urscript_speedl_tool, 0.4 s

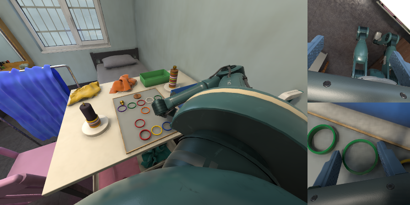R 101 457 455, 36 70 62, 87 0 -50, 60. L -391 146 -48, 0 100 0, 65 0 76, 110. Base. Head -50 41. Camera 490, 0 65 76, 100 0 0

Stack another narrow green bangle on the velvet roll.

speedl(in_tool([0.021, -0.130, -0.112, 0.36, 0.00, -0.37]), a=5) # right
rq_move(140) # right
speedl(in_tool([0.000, 0.000, 0.000, 0.00, 0.00, 0.00]), a=5) # left
rq_move(0) # left
set_base([0.000, 0.000, 0.000])
set_head([0.00, 0.00])
